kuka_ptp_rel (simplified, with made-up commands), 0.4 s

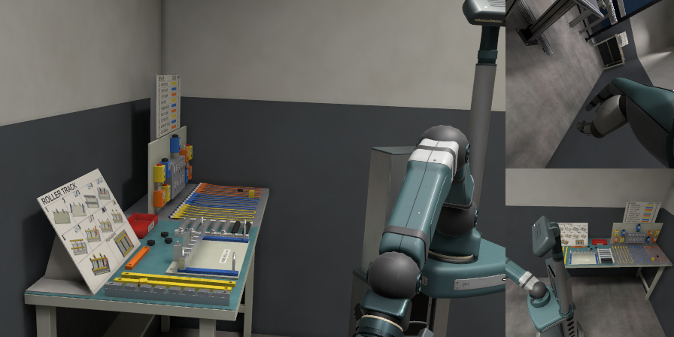R joints 51 49 73 15 -35, 517 -579 135, -15 -37 -92, 91 -41 2, 14, tips 15 27 124, 15 68 126, 6 44 74. Torso joints 645. Base. Camera 1032 -954 628, -91 38 -19, 38 92 4

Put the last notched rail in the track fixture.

PTP_REL {A1 0.00, A2 0.03, A3 -0.05, A4 0.02, A5 0.00}
GRIP(13.8)
SET_base({forward -77.1, left 0.6, turn_left -0.95})
